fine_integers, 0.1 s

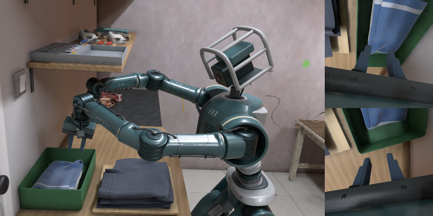R 637 -104 983, 21 0 -98, 98 1 21, 33. L 639 75 986, 20 -24 -95, 98 0 21, 33. Base. Camera 388 1165 1516, -6 -95 -31, -100 4 6
63701,-10371,98261,20999,21252,2217,3338,63873,7481,98638,20175,19745,-299,3335,0,0,0

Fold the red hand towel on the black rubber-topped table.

63662,-10436,98294,21001,21253,2234,3338,63831,7424,98683,20179,19745,-284,3335,-80,-2601,4
